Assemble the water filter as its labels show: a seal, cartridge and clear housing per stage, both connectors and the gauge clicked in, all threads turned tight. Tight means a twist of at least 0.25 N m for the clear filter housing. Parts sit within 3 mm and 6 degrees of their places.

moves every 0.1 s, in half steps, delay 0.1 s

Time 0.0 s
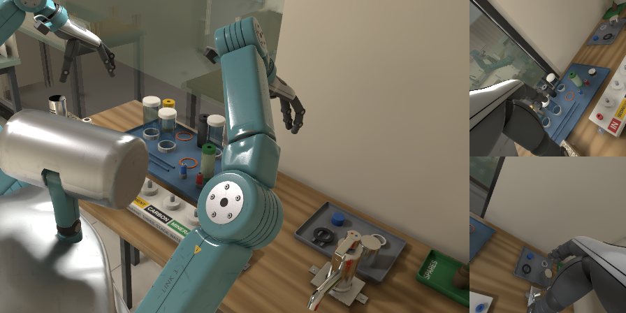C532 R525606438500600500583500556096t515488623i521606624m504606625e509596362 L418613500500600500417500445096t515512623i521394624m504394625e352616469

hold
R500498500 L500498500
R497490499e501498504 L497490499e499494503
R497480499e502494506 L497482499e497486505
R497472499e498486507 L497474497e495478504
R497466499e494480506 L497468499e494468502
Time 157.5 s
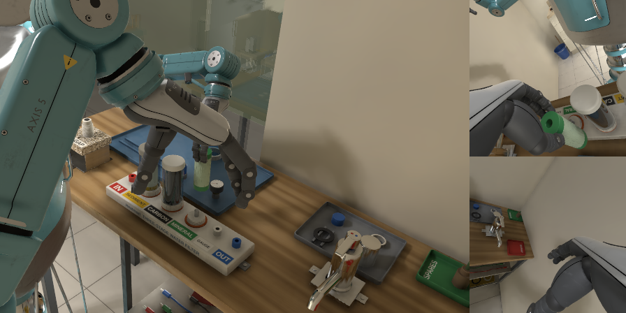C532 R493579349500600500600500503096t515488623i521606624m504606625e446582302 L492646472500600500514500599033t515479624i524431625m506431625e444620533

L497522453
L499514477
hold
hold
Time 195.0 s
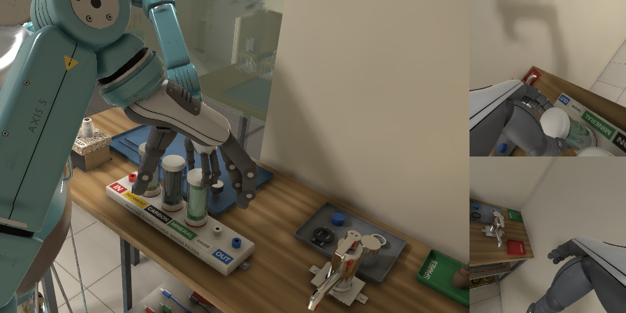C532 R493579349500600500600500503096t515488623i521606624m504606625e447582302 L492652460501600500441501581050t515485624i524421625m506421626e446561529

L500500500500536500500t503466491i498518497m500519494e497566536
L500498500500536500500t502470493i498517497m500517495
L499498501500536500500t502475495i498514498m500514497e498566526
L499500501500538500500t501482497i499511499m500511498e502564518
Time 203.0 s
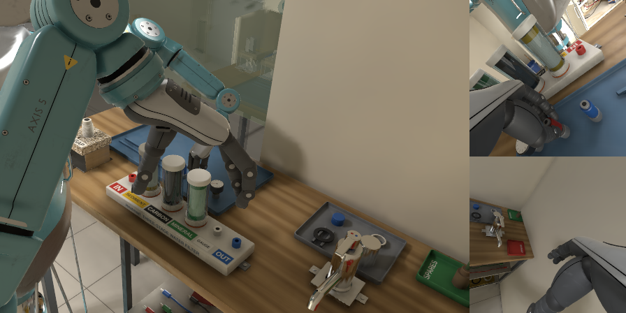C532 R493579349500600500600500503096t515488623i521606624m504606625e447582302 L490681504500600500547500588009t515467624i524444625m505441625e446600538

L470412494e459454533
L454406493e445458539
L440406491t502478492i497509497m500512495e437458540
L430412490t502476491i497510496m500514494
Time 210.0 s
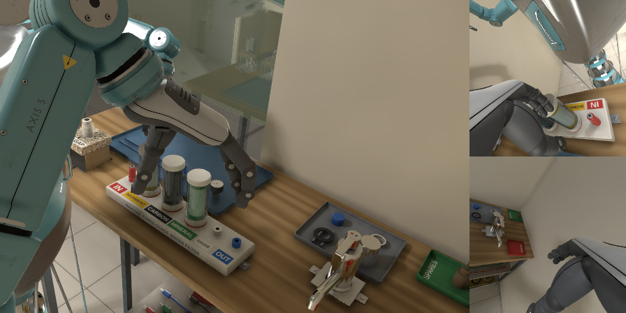C532 R493579349500600500600500503096t515488623i521606624m504606625e446582302 L459648505501600496495504600046t516484624i524423625m506423625e396593557

L571570535504426501500
L566580531504434501500
L555588526501444501500
L543588521501456501500
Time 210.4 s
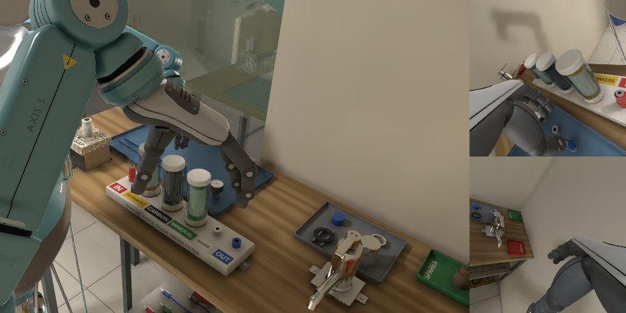C532 R493579349500600500600500503096t515488623i521606624m504606625e446582302 L473662512500600499447501585046t515484624i524423625m506423625e398594557

L523574513503474500500
L509554505501488499500
L501530501
L500512500
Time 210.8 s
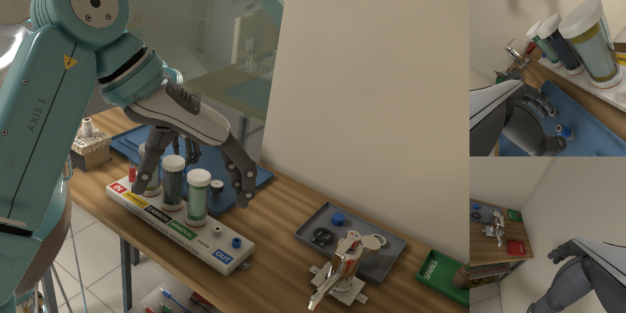C532 R493579349500600500600500503096t515488623i521606624m504606625e446582302 L478676515500600499433500574046t515484624i524423625m506423625e404596556

hold
hold
hold
L501516499t500495500i500505500m500505500
L501530499
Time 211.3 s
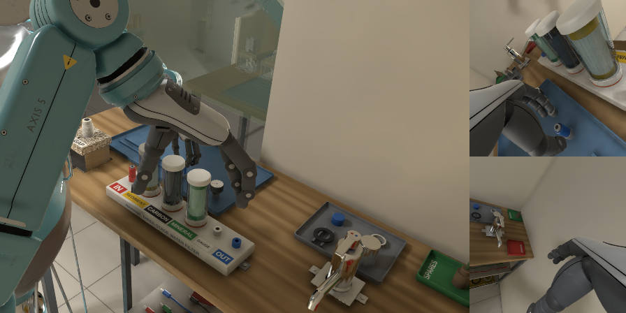C532 R493579349500600500600500503096t515488623i521606624m504606625e446582302 L478676514500600499433500574046t515484624i524423625m506423625e404596556

L501534499t500495500m500505500
L500528500t500496500i500504500m500505500
L500520500i500504500m500505500
L499512499t499497500i500504500m500505500
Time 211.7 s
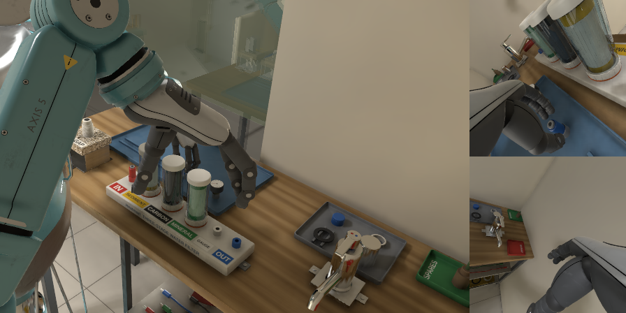C532 R493579349500600500600500503096t515488623i521606624m504606625e446582302 L478683514500600499433500574035t516478624i524428625m506428625e407597556

Lt499497500i500504500m500505500
L500502500t500497500i500504500m500505500
Lt500496500i500504500m500505500
Lt500496500i500504500m500505500
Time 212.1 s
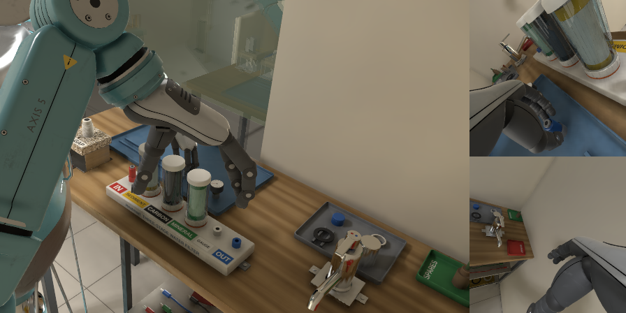C532 R493579349500600500600500503096t515488623i521606624m504606625e446582302 L478684514500600499433500574026t515475624i524433625m506435625e408598556

Lt500496500i500504500m500505500
Lt500496500i500505500m500505500
Lt500496500i500505500m500505500
Lt500501500i500505500m500500499
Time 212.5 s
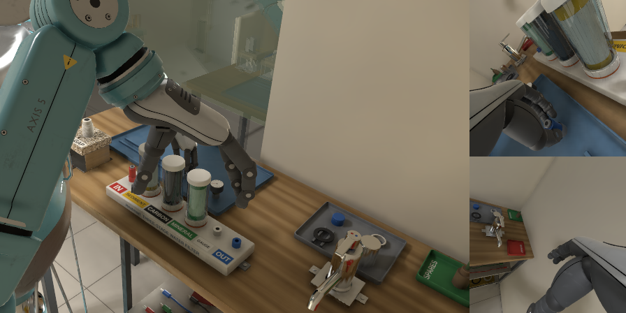C532 R493579349500600500600500503096t515488623i521606624m504606625e446582302 L478684514500600499433500574017t515471624i524438625m506440626e408598556

Li500505500
Li500505500
Li500505500
hold
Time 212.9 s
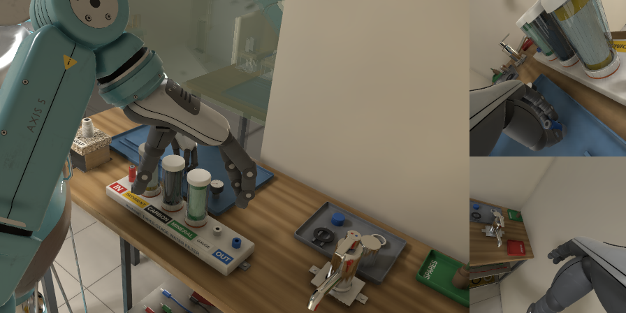C532 R493579349500600500600500503096t515488623i521606624m504606625e446582302 L478684514500600499433500574015t515472624i524444626m506440625e408598556

Lt501491498i499503498m500503499
Lt501485496i498505497m500505498
hold
Lt501486496i499506497m500506497
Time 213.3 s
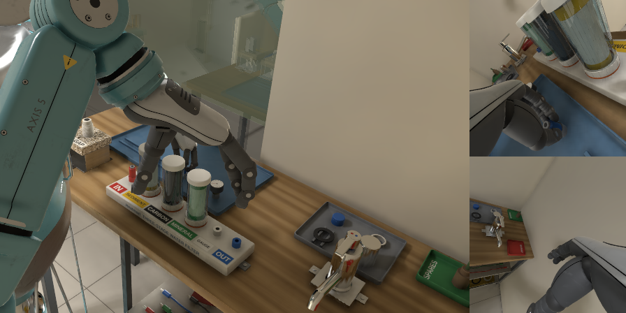C532 R493579349500600500600500503096t515488623i521606624m504606625e446582302 L478684514500600499433500574011t515469624i523446625m506441625e408598556

Lt501484495i499508497m499508497
Lt501483494m499509496
L500496500t501482494i498508497
L500480500m500510496
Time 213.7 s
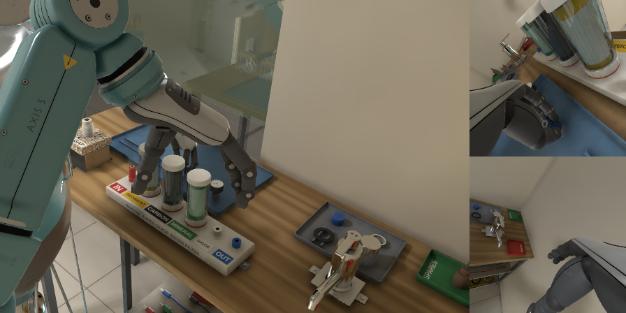C532 R493579349500600500600500503096t515488623i521606624m504606625e446582302 L478684514500600499433500574008t515467623i524448624m506441625e408598556

L501458499
L508434486
L514418472i498506498m499511495
L525412455
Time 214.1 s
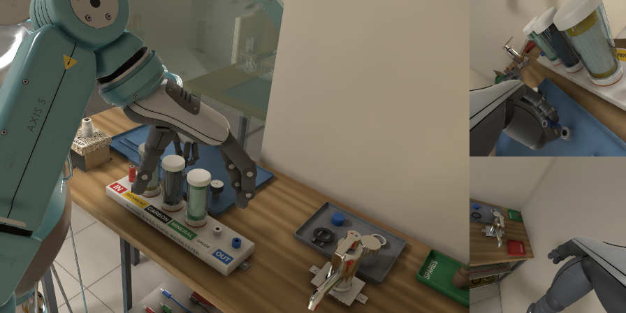C532 R493579349500600500600500503096t515488623i521606624m504606625e446582302 L478676513500600499433500574008t515467623i524449624m506440625e405596556

L533416441
L538424429
L541432423
L542440419e574480481
